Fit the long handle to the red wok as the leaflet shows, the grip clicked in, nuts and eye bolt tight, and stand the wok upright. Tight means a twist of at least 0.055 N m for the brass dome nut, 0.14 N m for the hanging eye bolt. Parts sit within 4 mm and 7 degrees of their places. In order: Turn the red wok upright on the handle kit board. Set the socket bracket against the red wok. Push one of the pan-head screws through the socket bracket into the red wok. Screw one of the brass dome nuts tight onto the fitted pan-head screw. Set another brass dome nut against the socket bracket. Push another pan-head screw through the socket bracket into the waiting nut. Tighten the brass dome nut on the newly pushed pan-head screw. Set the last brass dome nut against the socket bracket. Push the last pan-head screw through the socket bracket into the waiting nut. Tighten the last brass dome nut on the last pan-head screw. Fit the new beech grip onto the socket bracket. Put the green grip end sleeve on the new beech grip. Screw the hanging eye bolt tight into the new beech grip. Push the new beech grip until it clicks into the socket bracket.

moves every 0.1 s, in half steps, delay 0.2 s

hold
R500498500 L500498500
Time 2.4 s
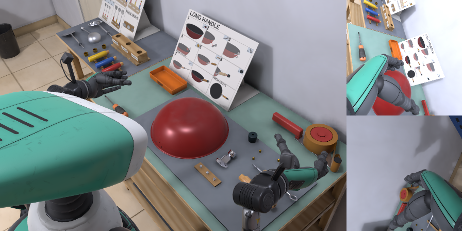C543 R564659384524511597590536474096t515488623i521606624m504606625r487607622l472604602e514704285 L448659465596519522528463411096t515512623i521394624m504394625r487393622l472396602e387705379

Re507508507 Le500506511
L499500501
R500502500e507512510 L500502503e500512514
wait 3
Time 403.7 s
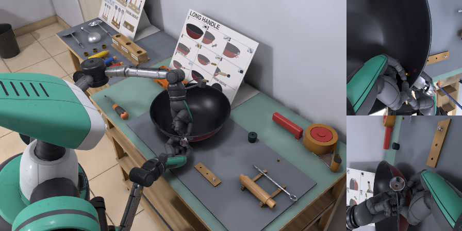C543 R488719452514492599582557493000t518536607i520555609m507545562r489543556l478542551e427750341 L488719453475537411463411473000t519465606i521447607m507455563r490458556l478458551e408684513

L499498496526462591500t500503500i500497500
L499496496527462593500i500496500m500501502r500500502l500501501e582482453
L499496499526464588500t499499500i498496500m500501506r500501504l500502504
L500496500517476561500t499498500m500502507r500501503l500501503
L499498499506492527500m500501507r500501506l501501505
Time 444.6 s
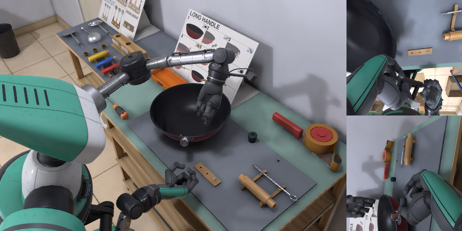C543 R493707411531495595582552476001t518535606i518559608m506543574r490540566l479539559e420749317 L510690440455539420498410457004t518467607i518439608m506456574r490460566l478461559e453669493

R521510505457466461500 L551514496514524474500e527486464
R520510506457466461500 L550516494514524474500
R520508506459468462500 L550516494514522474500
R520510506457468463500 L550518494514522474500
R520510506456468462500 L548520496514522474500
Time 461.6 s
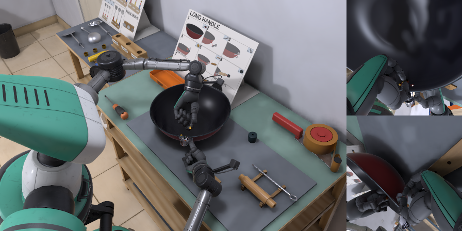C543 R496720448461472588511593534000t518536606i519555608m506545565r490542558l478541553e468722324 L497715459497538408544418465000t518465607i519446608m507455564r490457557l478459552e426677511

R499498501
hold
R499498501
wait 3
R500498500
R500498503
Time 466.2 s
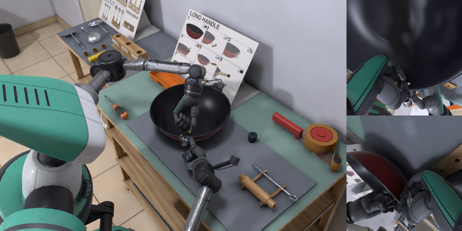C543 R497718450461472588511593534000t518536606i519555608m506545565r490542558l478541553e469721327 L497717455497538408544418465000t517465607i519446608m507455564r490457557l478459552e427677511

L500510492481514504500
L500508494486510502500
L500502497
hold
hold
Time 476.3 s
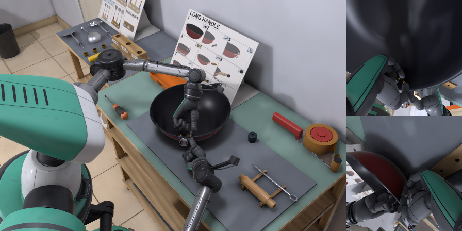C543 R497718450461472588511593534000t518536607i520555608m506545563r490543556l478541551e469721327 L496718452497538407544417465004t518467606i518439608m506457574r490460566l479461559e427675511

L499498499i501506500
Lt500502500i501506500
Lt500501499i500502499
Lt500497497i500504497m500500499r500500498l500500499
L500498497500506486500t500495497m500500497r500500497l501500497
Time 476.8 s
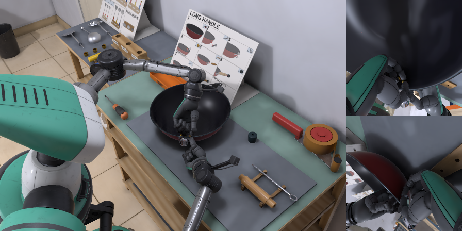C543 R497718450461472588511593534000t518536607i520555608m506545563r490543556l478541551e469721327 L496718452497538408544418465000t518465607i519446609m506457574r490460566l479461559e427675510

L500500500500520453500t500497498i500502498
Rt502508495i500491495 L500500500498530425500m500500497r500500497l501499497
L499502501497534415500m500500497r500500497
L499500501498530425500t501496498i501503498m500500497l500500498
L499500501500516459500i501504498m500500497r500500497l500500498
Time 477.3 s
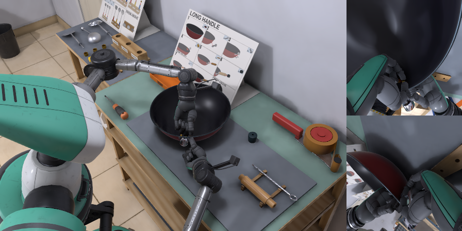C543 R497718450461472588511593534000t518536607i519555608m506545563r490543556l478541551e469721327 L497719451497538407505408462000t518465606i519445608m506457570r490460562l479460556e420676513

Lt500495498i501505497m500500497l500500498
L500500500501500499500m500500497r500499497l500499498
Lt500493498i501507497m500500497l500499498
L499500499500500500500t500493497
L499500499499506487500m500499498r500499499l500499499
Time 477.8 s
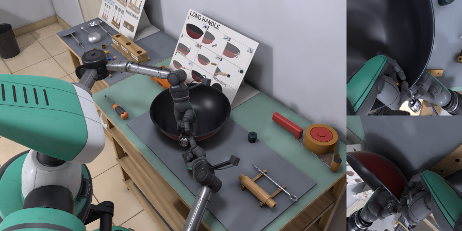C543 R497718450461472588511593534000t518536607i519555608m506545563r490543556l478541551e469721327 L497719452497538408476410463000t518465606i519445608m506457565r490459558l479460553e410677515

L501500499497518453500l500499499
L501502499498530425500t500492496i501508495m500499499r499499499
L500500500498534414500r499499499
L500500500498530425500
L500500500498516458500r500499499
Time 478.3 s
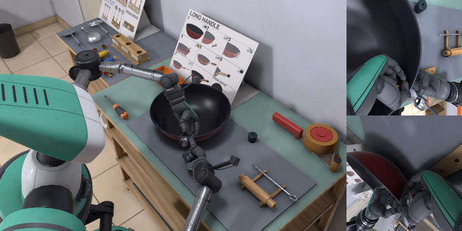C543 R497718450461472588511593534000t518536607i519555608m506545563r490543556l478541551e469721327 L497719452497538408439426472000t518465606i519445608m506455563r490458557l478458551e403678515

hold
hold
L501500499499512473500e490506498
L500500497499524443500
L501500499498528433500
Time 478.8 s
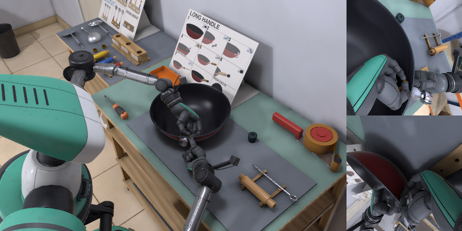C543 R497718450461472588511593534000t518536607i519555608m506545563r490543556l478541551e469721327 L497719452497538408415451483000t518464606i519446608m506455563r490457556l478458551e396678515

Ri501493496 L501498499496526435500
L501502499497520448500
L499504499499510470500
L499506499
hold
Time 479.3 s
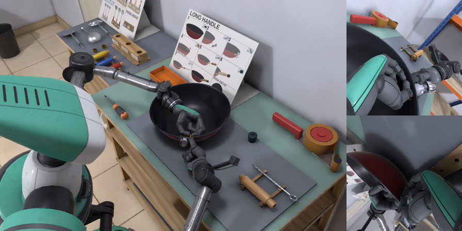C543 R497719450461472588511593534000t518536606i519555608m506545563r490543556l478541551e469722326 L498719452496538408400496502000t522464606i519446608m506455563r490457556l478458551e396679515

hold
L497502500t497496498i501504498
L497502500500498503500t500499500i500501500
L496502498499488525500t500501500i500499500
L494502497500480550500t500503500i500498500
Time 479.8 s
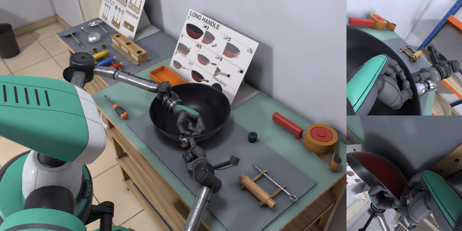C543 R497718450461472588511593534000t519536606i519555608m506545563r490543556l478541551e469722326 L498719452496538408400496502000t522464606i519446608m506455563r490457556l478458551e396679515

L496500496502474561500t500504500i500497500
L497500494502472567500t500504500i499497500
L497500497503470574500t500502500i499497500m500500501r500500501
L499498499503466579500t498500500i500496499m500501505r500501502l500501501
L500498500504462589500t497499500m500500506r500502506l501502505
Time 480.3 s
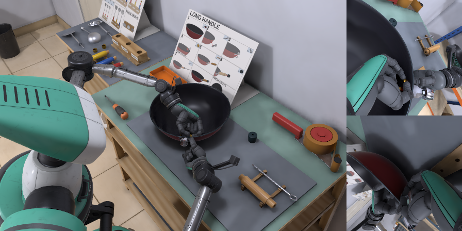C543 R497718450461472588511593534000t519536606i519555608m506545563r490543556l478541551e469722327 L497719452496537407415450483004t522468606i518442608m506455563r490457556l478458551e395678515

L499496499503460599500t497499500i500499500m500500506r500501504l500502504
L499496499503458605500t498499500m500500506l501501506
L500496497504458606500t498500500m500501505r500502503e602498483
Rt500508496i502491495 L500494497504458606500r500502504l501501504
L499494496503462599500l500500502
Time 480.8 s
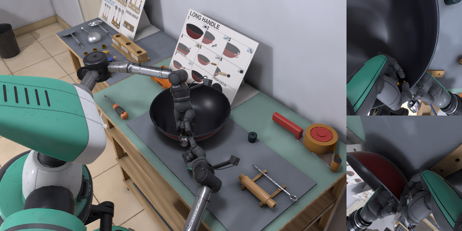C543 R497718450461472588511593534000t519536606i519555608m506545563r490543556l478541551e469722326 L497719452498538407504407462004t518467606i518440608m506456572r490459562l479460557e417679514

L499496496500476564500r500500502l500500501
Lr500499501
L499498499498500504500r500499501
hold
Lt500498500i500503500
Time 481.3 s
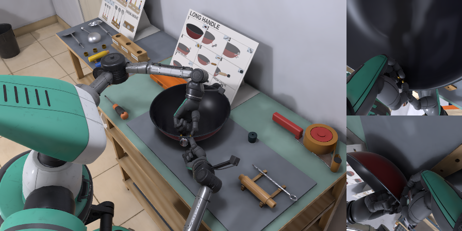C543 R497718450461472588511593534000t518536607i519555608m506545563r490543556l478541551e469721326 L497718451498538408552421466004t517467606i518440608m506457573r490460565l479461560e429679510

Lt500495500i500505500
L499500499i501505500
Li501505500
L499500499t500503500i500501500
Lt500500498i500503498
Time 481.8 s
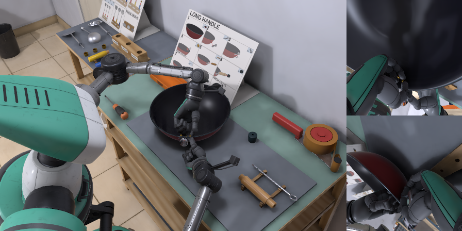C543 R497718450461472588511593534000t518536607i519555608m506545563r490543556l478541551e469721327 L497718451497538407552421466000t517464607i519444608m506457573r490460566l479461560e429679510

Lt501496497i501505497m500500497r500500497l500500497
L499498499l501500497
Lt501497499i501503498m500500497r500500497
Lm500500497r500500497l501499498
L499498499500504492500t500497499m500500497l500500498
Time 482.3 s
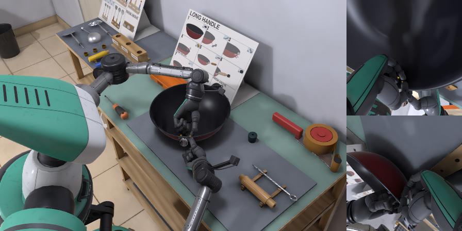C543 R497718450461472588511593534000t518536607i520555608m506545563r490543556l478541551e469721326 L496718451497538407552421466000t518465606i519445608m506457571r490460563l479461557e429679510

L500500500499518455500m500500497r500500497l500500498
Rt501507497i500493496r500500499 L500502500497534415500i500504499m500500497r500499497l500500498
Rt501504498i500495497 L499502501497542395500t500496498i500504498m500500497l500499498
Rt501505497i501494497 L499502501499544391500t501495498i501505498r500499498l500499498
Rt501506496 L500502500498544390500t501494497i501505497m500499498l500499498
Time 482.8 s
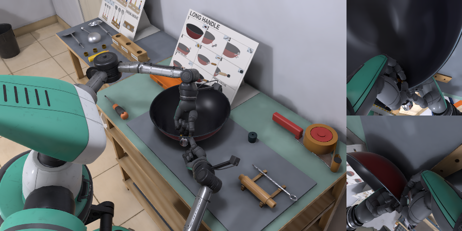C543 R497718450461472588511593534000t517536607i519555608m506545563r490543556l478541551e469721326 L497719451497537407510408463000t517465606i519445608m506457566r490460559l479460554e422679512

Rt501507496i501493496 L500502500498544392500t501493497i501506497r499499498
Rt501508496i501492496 L500502500499538405500t501492496m500499498l500499499
Rt502508495 L500502500497530418500i501506497r500499499l500499499
L500502500496526429500m500499499r500498499
L501502501498516458500
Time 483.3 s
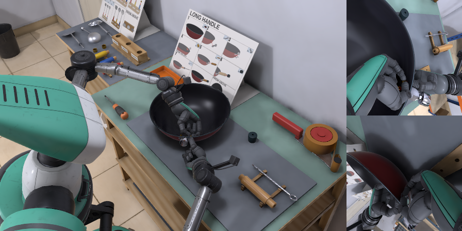C543 R496718450461472588511593534000t517536607i519554608m506545563r490543556l478541551e469722326 L497719451496538408416448482000t518465606i519446607m507456563r490458556l478458551e397677515

hold
L499502501500500497500
hold
hold
Lt500494497i501505498
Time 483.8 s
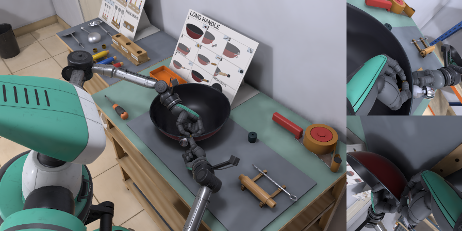C543 R496718450461472588511593534000t518536607i519554608m506545563r490543556l478541551e469722326 L497719451497539408407466489000t519465606i519446607m506455563r490457556l478458551e395677515

Lt500498499i500502499
Lt500501500i500499500
L499502501499500501500t500502500
Lt500502500i500498500
Lt500503500i500497500
hold
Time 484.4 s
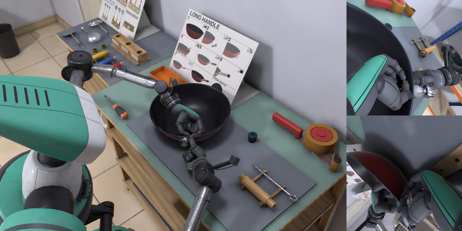C543 R497718450461472588511593534000t518536607i519555608m506545563r490543556l478541551e469722326 L497719452497538408407466489002t519467607i519445607m506455563r490457556l478458551e395677515

Lt499502500
L499500499500498506500
L499498499501488530500t499501500
L497498497501478554500
L499498499502472569500t500499500i499498500m500501503r500501502l500501501
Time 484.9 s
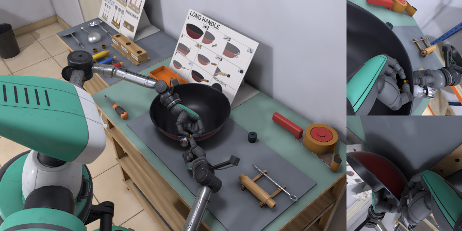C543 R497718450461472588511593534000t518536606i519555609m506545563r490543556l478541551e469721326 L497719452497538407409461487006t519469606i519442607m506455563r490457556l478458551e395677515

L499498499503466585500t500497500i499497500m500501506r500504504l501502505
L499498501503458599500r500501505l500501503
L499496499502456608500t499498500m500500506r500501503l501501505
L499494499502456610500m500500506r500499504l501501504e604514485
L500494497504458612500m500500502
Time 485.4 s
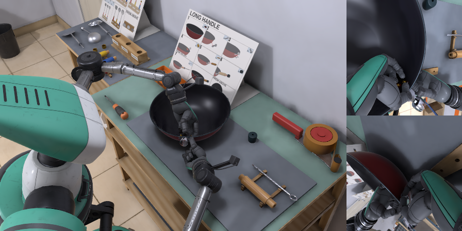C543 R497718450461472588511593534000t519536606i519555609m506545563r490543556l478541551e469721327 L497719452498537407467412466005t518467607i518439607m506456568r490459560l478460555e405679515

L500494497504460606500m500500502r500500503l500500502
Rt500507496 L499496496502474569500m500500502r500500502l500500501
Rt500506497i502493496 L499498496501490527500m500500502l500500501
Rt500504498i501495497 Lr500501501
Rm500500501r500500501 Lr500501501
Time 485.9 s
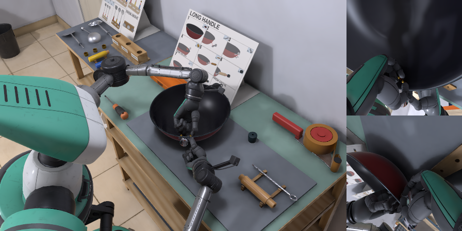C543 R497718450461472588511593534000t518536606i519555609m506545563r490543556l478541551e469722326 L497718451498538408551421466004t517467607i518439607m507456573r490459564l479461559e428682510

hold
Rt500505497i501494496 Lr500500501
Rt500504498i501495497m500501499r500500499 Lt500497500i500503501
Rm500501500r499500500 Lt500495500i500504501
Rt500505497i501494497 Lt500496500i500505500
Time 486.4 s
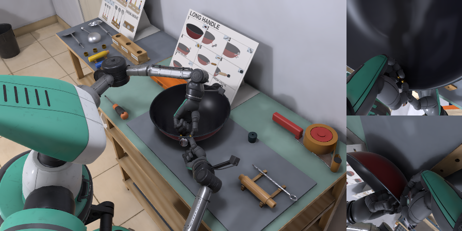C543 R497718450461472588511593534000t518536606i519555608m506545564r490543557l478541551e469722326 L497718451498538408552421466004t517467607i518439607m507456574r490460566l479461559e429682510

Rt500506497 Lt500499500i501506500
Ri501493496r500500499 Lt500503499i500501499
Rm500500499 Lt501499498i501503498r500500499
Rt501504498i501495497 Lt501495496i501504496m500500497r500500497l500500497
Rt501503498i501496498m500499501r500500501l500500501 Lt501493497i501507496l501500497
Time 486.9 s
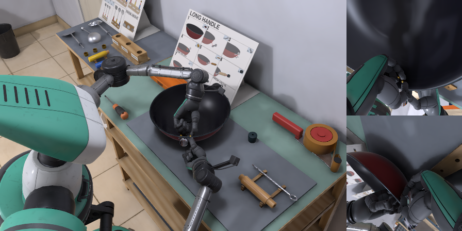C543 R497718450461472588511593534000t517536606i519555608m506545563r489543556l478541551e469722326 L497718451498538408552421466000t517465606i519444608m507456574r490460566l479461559e429682510

Lt501494497m500500497r500500497
Rt501504498i501495497 Lt500496498i501505498m500500497r500500497l501499498
Rt500505497i501494496 L499500499499506487500t500497499i501503499m500500497l500500498
Rt500506497i501493496m500501499r500500499 L499502501497522448500m500500497r500500497l500500498
Rt501505498i501495497r500501499l501500499 L499502501497538409500m500500497l500500498
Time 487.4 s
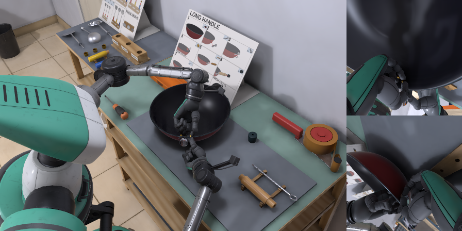C543 R497718450461472588511593534000t518536606i519555608m506544564r489543557l478541552e469722327 L497718451497538408551421466000t518465606i519445608m507456569r490460562l479460556e429682510

Rt501504498i501496498r500500499l501500500 L499502501499544394500i500504498m500500497r500499498
Ri501495498 L499502501499544391500t500495498m500500497r500499498l500499498
Rt501505497i501494497 L500502500498544390500t500495497i500504497
Rt501506497i501493497 L500502500496542394500t500493497i501505497m500499498r500499498
Rt501507496i501493496 L500502500497536409500t500493496l500499499
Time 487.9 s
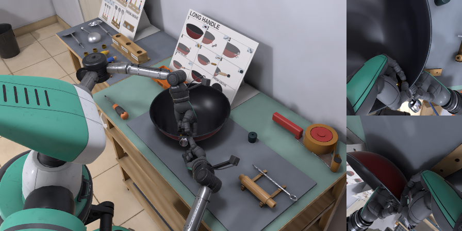C543 R496718450461472588511593534000t517536607i519555608m506545563r490543556l478541551e469722327 L497719451496538407463414466000t518465606i519446608m507456565r490459558l479460553e410680515

Rt502508496i502492496r500501499l500501499 L500502500498530422500t500492496i501506497l500499499
Rt502508495 L500504500498524433500m500500499r499499499
L500504503498514460500
Lr499499499
hold
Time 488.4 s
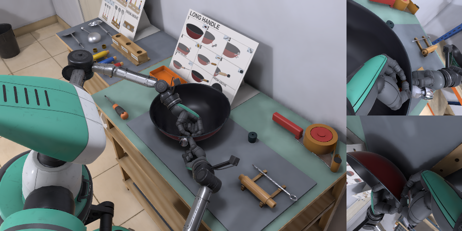C543 R496719450461472588511593534000t517536607i520554608m506545563r490543556l478542551e469722326 L497719451497538408408463488000t519465606i519446607m507455563r490458557l478458551e396677515

hold
L500502500t499494497i501504498
Lt500498499i500501499
Lt500501500i500499500
Lt500502500i500498500
Lt500503500i500497500
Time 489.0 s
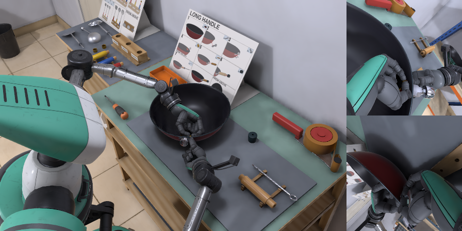C543 R496718450461472588511593534000t517536607i521554608m506545563r490543556l478542550e469722326 L497719451497538408407466489000t519465606i519446607m507455563r490457556l478458551e395676515

Lt500503500
Lt499502500i499498500
hold
L499498499500498506500t499501500
L499498499502488531500
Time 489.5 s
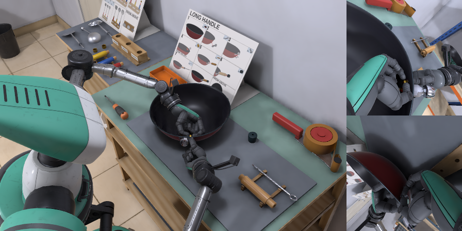C543 R497718450461472588511593534000t518536606i521554609m506545563r490543556l478542550e469722326 L497719452497538407407465489005t520469606i518443607m507455563r490457556l478458551e395677515

L497498500501476557500
L497500500502470572500t500498500i500498500m500501505r500501502l500500502
L497498500502464586500t499497500m500502507r500502506l501502505
L499498499504458601500i500498500m500501509r500501504l500501503
L499496499504456609500r500500503l501502505
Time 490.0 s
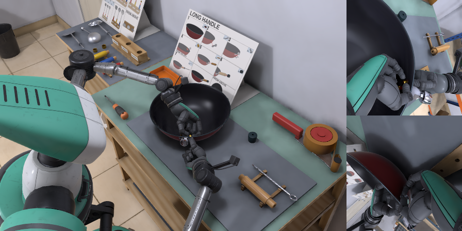C543 R497718450461472588511593534000t518536606i521554609m506545563r490543556l478542550e469722326 L497719451497537407427436477006t519469606i518442607m507455564r490458557l478458552e399677515

L499496499502456610500r500500502e607526482
L500494497502458610500
Rt503508496i500492495 L499494496504462603500r500500502
L499496496502476567500m499500501r500500502l500500501
Lr500500502
